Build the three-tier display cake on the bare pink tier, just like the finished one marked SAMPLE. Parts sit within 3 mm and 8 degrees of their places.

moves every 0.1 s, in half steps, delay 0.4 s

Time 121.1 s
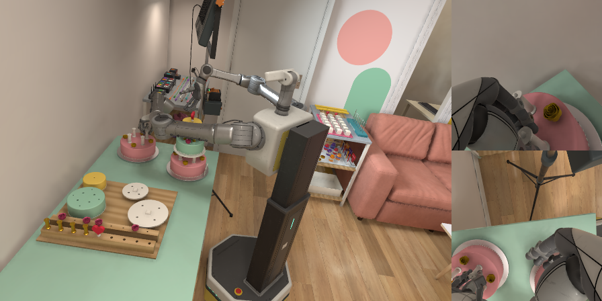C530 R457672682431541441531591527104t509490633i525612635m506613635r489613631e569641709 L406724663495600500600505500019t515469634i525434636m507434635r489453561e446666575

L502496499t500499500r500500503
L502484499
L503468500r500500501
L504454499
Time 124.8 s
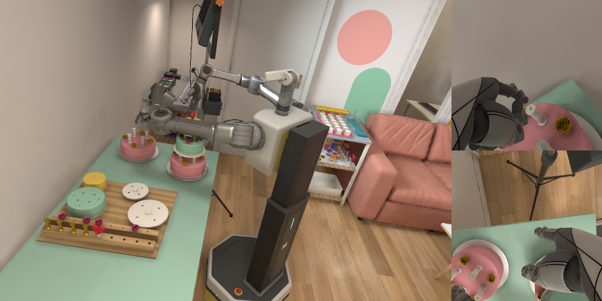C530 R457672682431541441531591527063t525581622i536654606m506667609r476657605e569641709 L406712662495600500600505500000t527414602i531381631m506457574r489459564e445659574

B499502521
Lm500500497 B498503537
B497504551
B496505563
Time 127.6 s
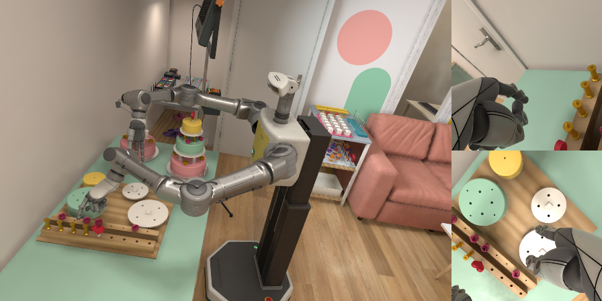C530 R421673513507541409497591541058t526588616i536655605m506670605r475660601e465641620 L407712460497600497559504581000t527414602i531381631m505456571r489459564e501659440

hold
hold
hold
hold
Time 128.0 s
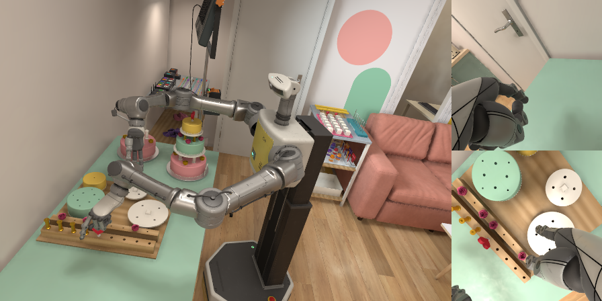C530 R424672502513541410494591541058t526588616i536655605m506670605r475660601e462641611 L413712448497600496554504584000t527414602i531381631m505456571r489459564e509659434

hold
hold
R503500503r500498502 L504498505500502500500
R504508505506494501500i500499500m500496505r501495507 L513502510500508500500
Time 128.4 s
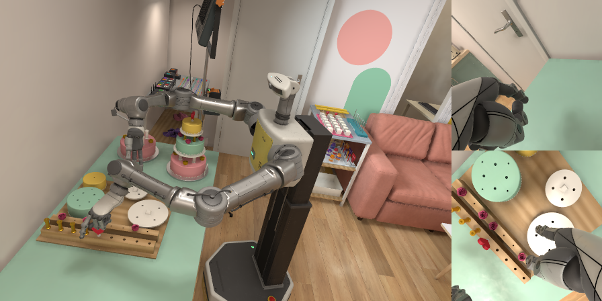C530 R424672502513541410494591541058t526588616i536655605m506670605r475660601e462641611 L413712448497600496554505584000t527414602i531381631m505456571r489459564e508659434

R505518506513488503500i500496504m500492509r501492510 L528506516502516499500
R508528509519480505500i499493507m500489512r502489512 L544512526503524497500
R510536510522476505500i499493506m500488512r502489510 L555516533503532497500
R510540510526472507500i499494504m500487511r502488509 L559520537503536497500
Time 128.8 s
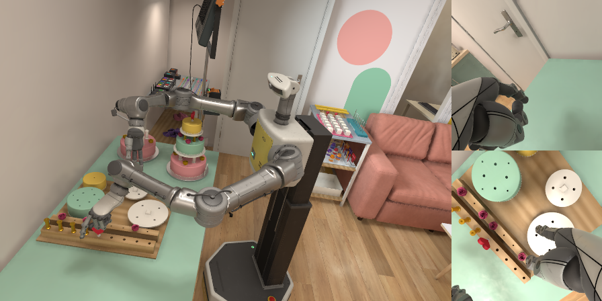C530 R424673502514542410494591542057t526588616i536654606m506669607r475658603e462641610 L414712449497600496556505583000t527414602i531381631m505456571r489459564e509660433

R509542511528472509500i499495503m500482513r502484511 L558520540505538496500
R510544512527472511500i499494503m500493505r501491506 L560520539503538495500
R512544511526472513500i499493503m500490506r501489506 L561520541503538495500
R512544511526472513500i499492503m500492504 L561520541503538495500
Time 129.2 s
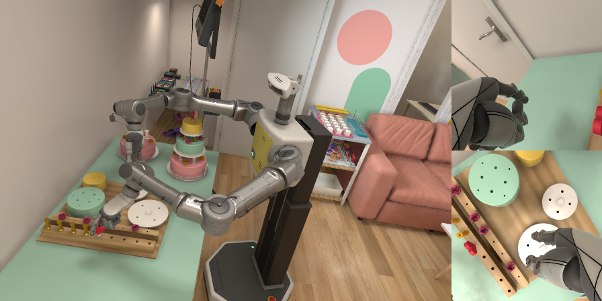C530 R426681504526556421483583553043t526588616i535641618m506654622r478644617e462640605 L424716455498600498572503570000t527414602i531381631m505456571r489459564e517661425

R512544511526474513500i501508493m500498501r500497502 L561522541505538493500e534518478
R512544511524472514500t501502498i500498500m500493503r501493504 L560520542503540495500
R512544511524472517500t500501500i500496502m500498501r500499500 L558520540503538495500
R514544511522472518500 L560520542502538493500
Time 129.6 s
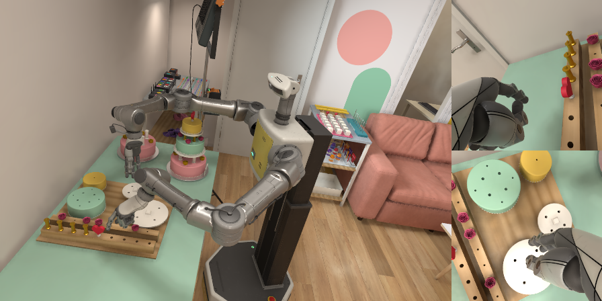C530 R428691507535572439464570562031t526588616i533631625m506639631r479629626e462639598 L436721463501600500588499548000t527414602i531381631m505456571r489459564e525663418

R514544511521472519500t500499501 L560520542502538493500
R513546513519472520500 L560520542501538494500
R514546511519472520500r500501500 L560520539501538494500
R516544510519472520500 L560520542501538494500
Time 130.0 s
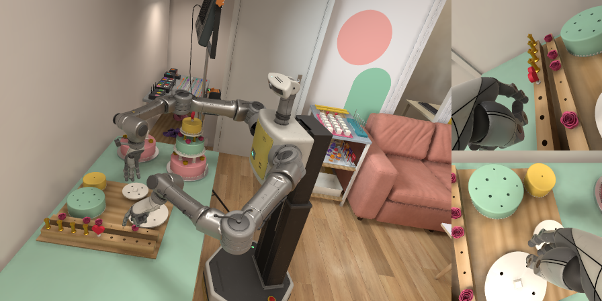C530 R430701509536584460445554564027t526589616i533629625m506636633r479626627e463638592 L448725471505600501597495522000t527414602i531381631m505456571r489459564e532665414

R516546510518474522500 L560522542501538494500
R516556513516474523500 L560520542501538494500
R514570514513474523500 L560520542501538494500
R510586510509482518500 L558520540501536494500
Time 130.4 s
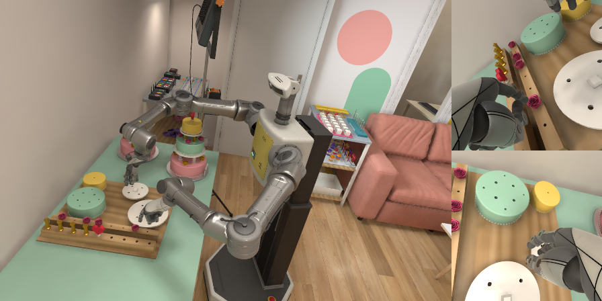C530 R432712512530593479426537556027t526588616i533628626m506636633r479628627e464638590 L460730480508600499600492495000t527414602i531381631m505456571r489459564e536666411

R508594507506490511500 L554524538499534496500
R505582503 L542524530499526496500
R503558503 L528524521500518497500
R501530504 L514516511500510497500
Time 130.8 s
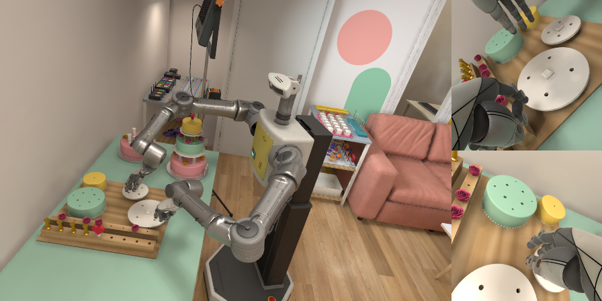C530 R434726515518598492413519545027t526588616i533628626m506636633r479628627e464641587 L472734488511599496594488469000t527414602i531381631m505456571r489459564e539667410

hold
hold
hold
hold
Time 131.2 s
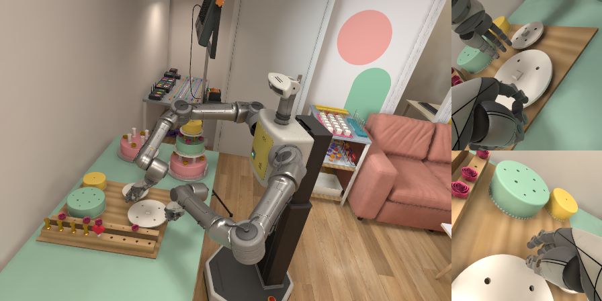C530 R434740515517598494412518544027t526588616i533628626m506636633r479628627e464649585 L478739492512599494589486456000t527414602i531381631m505456571r489459564e539669411

R501498502
R500506500 L501506502
R500520500 L503520500
R500532500 L503532500
R501536502 L502536499
R504526499 L500528503
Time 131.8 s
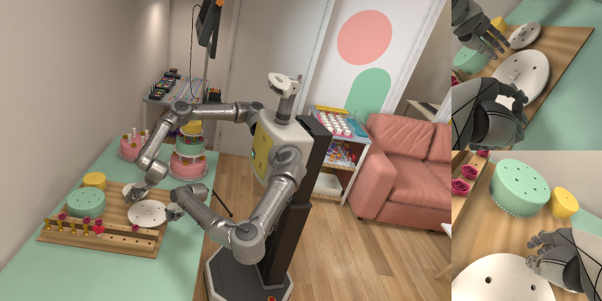C530 R435740515516598494412517544027t526588616i533628626m506636633r479628627e465649584 L479739492513599494588486455000t527414602i531381631m505456571r489459564e539670411

R510514497 L495516507
R515502496 L492504509
R516498497 L490498510
R512498498 L492498509
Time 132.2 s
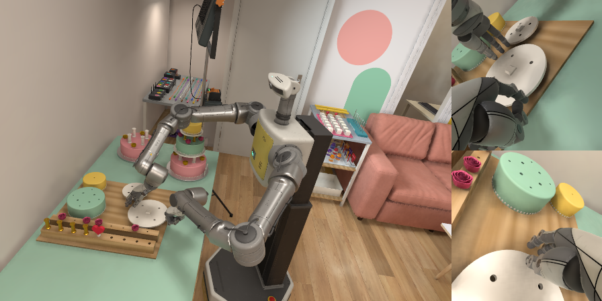C530 R434746515517598494412517544027t526588616i533628626m506636633r479628627e465654583 L479746491513599494588486455000t527414602i531381631m505456571r489459564e540673411

hold
R503490500i499498501r500498501 L500490503
R503476500i499497501 L501476502i500496498
R504454502 L501454504i500495498
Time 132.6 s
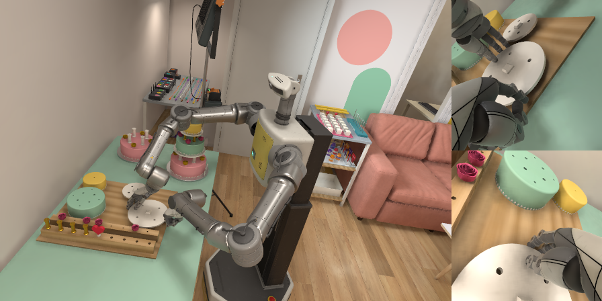C530 R437747513516598494412517544028t526588616i533629625m506636633r479629626e465654582 L477747493513599494588486455000t527414602i531383632m505456571r489459564e538674413

R503434503r500498501 L499434506
R493422513500498500500 L493422516498498501500i500499500
R477420529500496500500i500501500r500501500 L481420531500496500500i500501501
R460430546500494500500r500501500 L465430552500494500500
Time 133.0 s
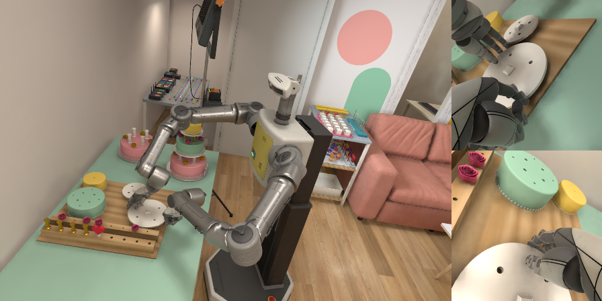C530 R437745513516598494412517544028t526588616i533628625m506636633r479629627e465651583 L476745493513599494588486455000t527414602i531383631m505456571r489459564e537672412

R445448560500492500500 L451450570499494498500
R437466569500492500500 L443464582499492498500
R435474573500492500500 L440472585500492500500
R435476573500492500500 L440474585500492503500
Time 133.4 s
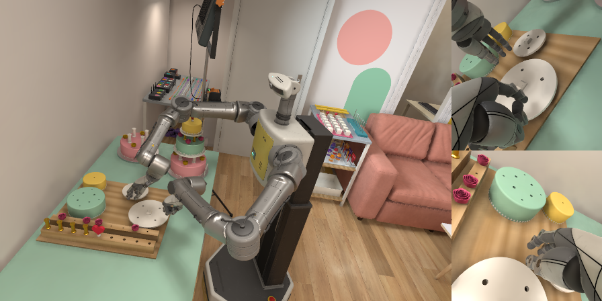C530 R434729517516599494411517543027t526588616i533627626m506636633r479628627e464641590 L474729497512599494589486457000t527414602i531380631m505456571r489459564e531666415

R435474573500492500500 L443476585500492503500
R435474573500492500500 L443476585500490500500
R435474573500492500500 L440476585500490500500
R435476573500492500500 L440476585500492503500e442498591
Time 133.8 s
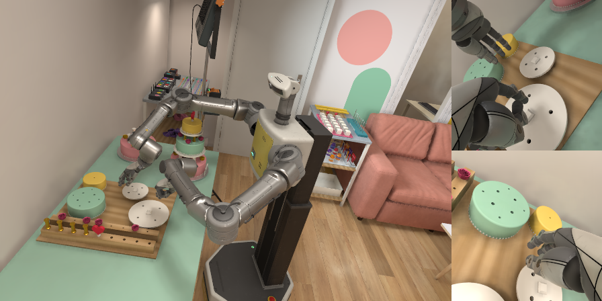C530 R421723530517598495409517537028t526588616i533628626m506636633r479628627e462637603 L461722513514599495591485462000t527414602i531381631m505456571r489459564e513665429

R437476572498492501500 L441476583500492503500e449496590
R437474572498492501500 L440474585500492503500e453492595
R437474572500492503500 L440474582500492503500
R437476572501492502500 L440476582501492502500
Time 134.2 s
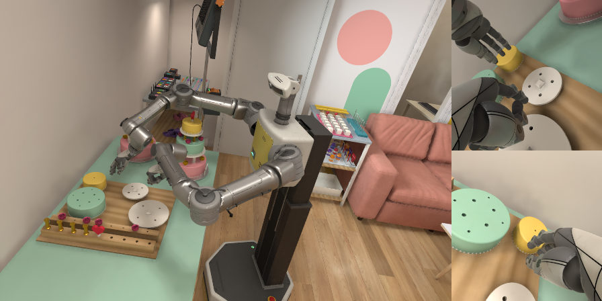C530 R407718545518598496407518532028t526588616i533628626m506636633r479628627e462636614 L449717530515599495594485468000t527414602i531381631m505456571r489459564e500664447

R436474570500490500500 L439476583501490502500
R437474569500492500500 L439474583501490504500
R439476568500492503500 L440474582501492504500
R445478560500492503500 L449478570501494504500
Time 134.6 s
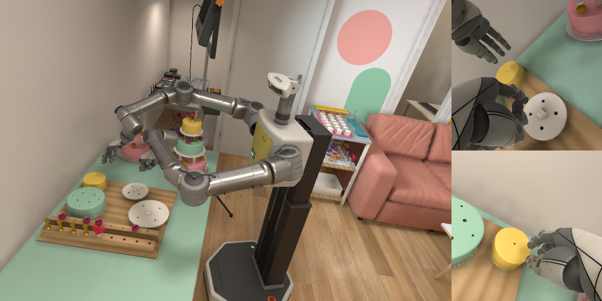C530 R393713560517598497405518526028t526588616i533628626m506636633r479628627e463637621 L436713547515599496595485474000t527414602i531381631m505456571r489459564e491661467

R458482547 L460482553501494502500
R476488527501498502500 L474488531
R492492509501498502500
L499496498
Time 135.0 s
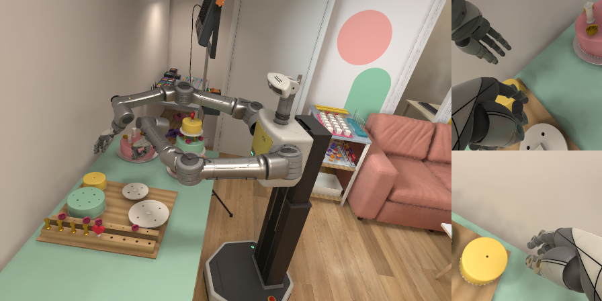C530 R379709574518598498404518520028t526588616i533628626m506636633r479628627e463639624 L423708565515599497597485480000t527414602i531381631m505456571r489459564e486656489

hold
hold
hold
hold
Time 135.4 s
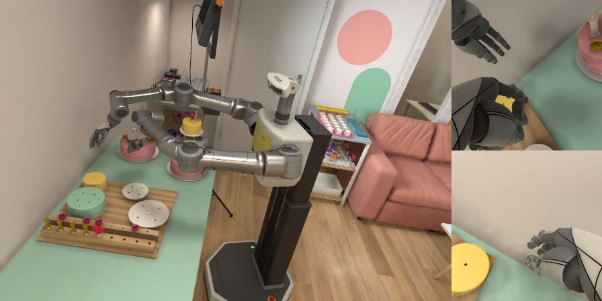C530 R374707579518598498403518518028t526588616i533628626m506636633r479628627e463640624 L418707571515599497597485482000t527414602i531381631m505456571r489459564e486654496

R505498496 L503498495
hold
hold
hold
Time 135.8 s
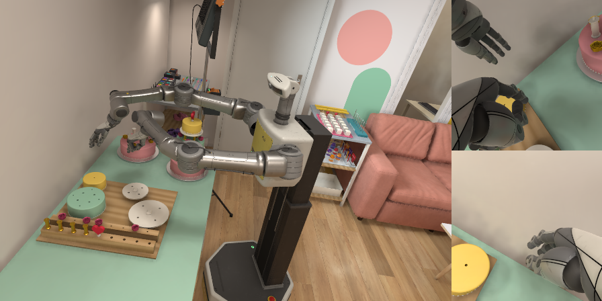C530 R374707579517598498403517518028t526588616i533628626m506636633r479628627e463640624 L418707571514599497597485482000t527414602i531381631m505456571r489459564e486654496

hold
B500499496
B499495483
B498489464
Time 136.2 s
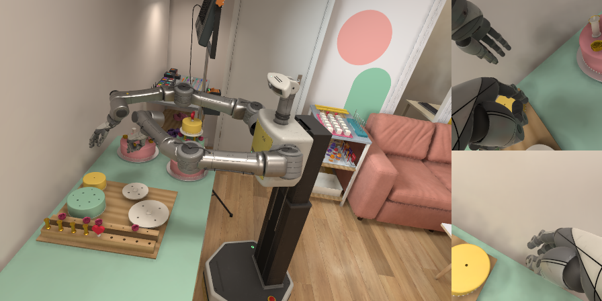C530 R374707579517598498403517518028t526588616i533628626m506636633r479628627e463640624 L418707570514599497597486482000t527414602i531381631m505456571r489459564e486654495

B497484448
L505498509498500501500 B497481438
R505498506 B496480434
B497481437
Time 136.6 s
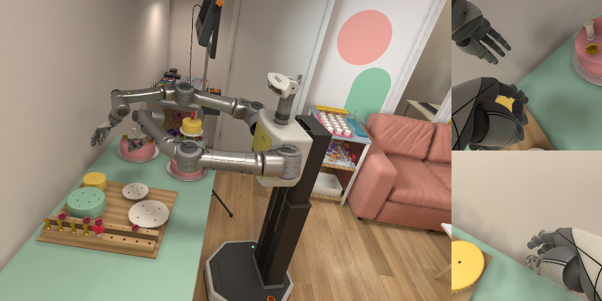C530 R376707590517598498404517522028t526588616i533628626m506636633r479628627e466640632 L419706579514599497596486477000t527414602i531381631m505456571r489459564e483654502

B497484449
B498490465
B499495484
hold
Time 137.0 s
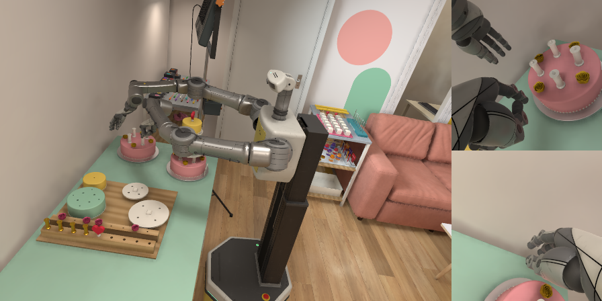C530 R385707639517598494410518539028t526588616i533628626m506636633r479628627e482640662 L426707620513599494591486460000t527414602i531381631m505456571r489459564e475654531

hold
hold
hold
hold
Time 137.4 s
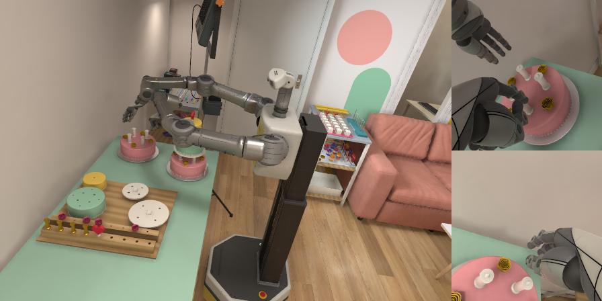C530 R391706653516598493412517545028t526588616i533628626m506636633r479628627e489640671 L430706633512599493588486455000t527414602i531381631m505456571r489459564e474654540

hold
hold
hold
hold
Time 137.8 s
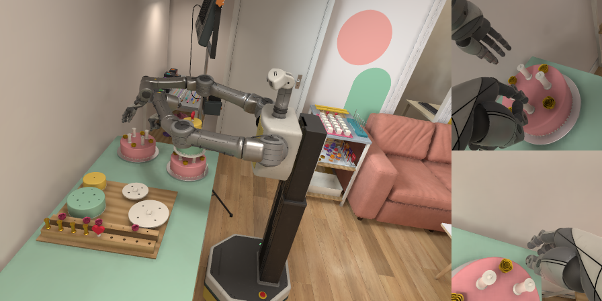C530 R391707654516598493412517545028t526588616i533628626m506636633r479628627e489640671 L430707633513599493588486455000t527414602i531381631m505456571r489459564e474654541

hold
B500501504
B501505517
B502511536
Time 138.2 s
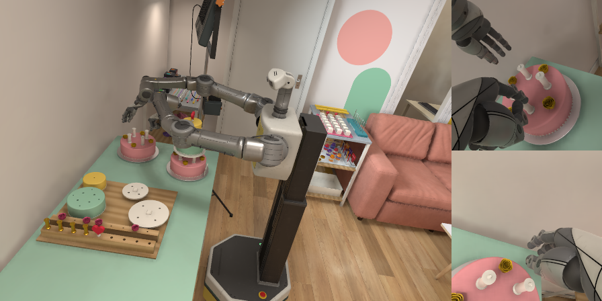C530 R391707653516598494412517545028t526588616i533628626m506636633r479628627e489640671 L430707632513599494588486455000t527414602i531381631m505456571r489459564e474654541

B503516552
B503519561
B504521564
B503519559
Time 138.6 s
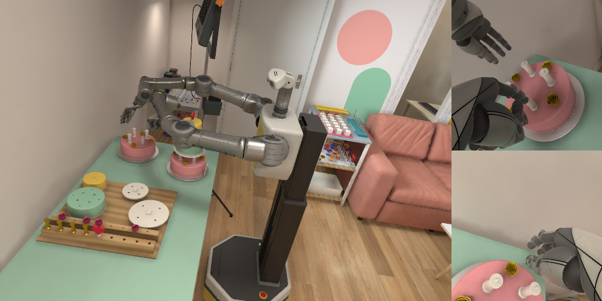C530 R387707643516598493410518540028t526588616i533628626m506636633r479628627e483640664 L427707624513599493590486459000t527414602i531381631m505456571r489459564e475654533

B502515548
B501509532
hold
hold
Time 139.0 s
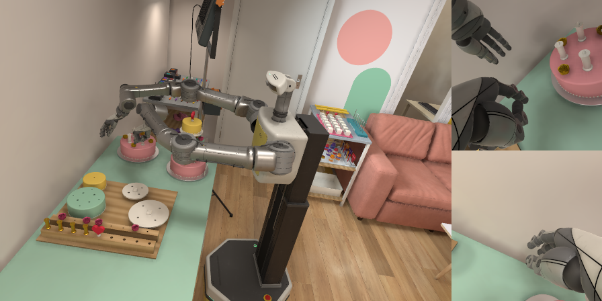C530 R375707596517598498405517524028t526588616i533628626m506636633r479628627e467640635 L418707584514599497596486475000t527414602i531381631m505456571r489459564e481654505

hold
hold
hold
hold
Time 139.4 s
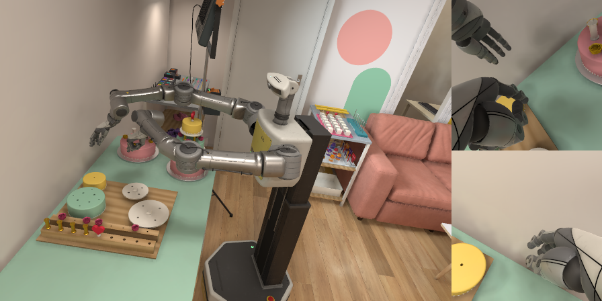C530 R374706582517598499403517519028t526588616i533628626m506636633r479628627e463640626 L417706573514599498597486480000t527414602i531381631m505456571r489459564e484654497

hold
hold
R516504487500502500500 L516504482500502500500
R530510470500504500500 L530510460500504500500
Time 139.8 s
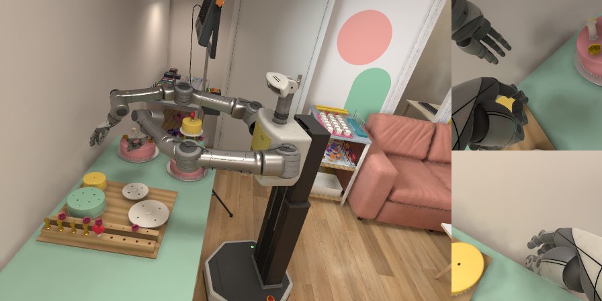C530 R374707582517598498403517519028t526588616i533628626m506636633r479628627e463640626 L417707573514599497597486481000t527414602i531381631m505456571r489459564e484654497

R547516449500506500500 L545518438500506500500
R556520439500508500500 L555524425500508500500
R562526434500508500500 L561528417500508500500
R564526433500508500500 L563528416502510499500
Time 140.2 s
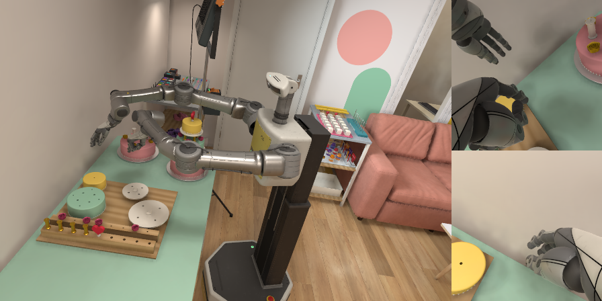C530 R376708580517598498404517520028t526588616i533628626m506636633r479628627e463639626 L419708570514599497597486479000t527414602i531381631m505456571r489459564e484655491

R565528431500510500500 L564528414500510497500e530530404
R566528429502510499500 L564528414500510497500e537534406
R566528429502508499500 L564530414499508498500
R567528430502508499500 L563530413499508498500
